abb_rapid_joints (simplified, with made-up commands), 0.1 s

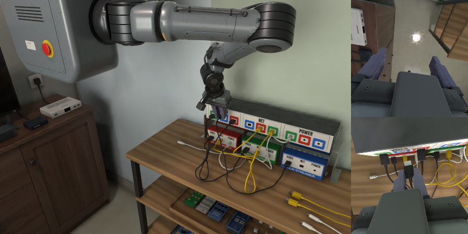R joints 89 72 -120 127 -46 -35 130, 405 -313 198, 40 2 -92, 6 -100 0, 19. L joints 130 72 -128 128 -84 10 142, 360 370 359, 0 0 -100, 0 -100 0, 94. Torso joints 559. Base. Camera -471 -782 704, 69 55 -46, 60 -80 -5
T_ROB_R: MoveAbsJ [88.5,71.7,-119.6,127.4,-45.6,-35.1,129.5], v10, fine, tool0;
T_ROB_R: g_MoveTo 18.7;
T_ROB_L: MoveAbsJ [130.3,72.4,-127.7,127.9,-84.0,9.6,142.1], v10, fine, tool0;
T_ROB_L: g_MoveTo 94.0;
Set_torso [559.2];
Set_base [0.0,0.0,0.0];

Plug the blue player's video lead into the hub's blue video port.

T_ROB_R: MoveAbsJ [84.9,65.3,-119.4,123.0,-43.8,-37.5,134.5], v300, fine, tool0;
T_ROB_R: g_MoveTo 0.5;
T_ROB_L: MoveAbsJ [130.2,72.4,-127.7,127.9,-84.0,9.6,142.2], v10, fine, tool0;
Set_base [-0.1,0.0,0.0];
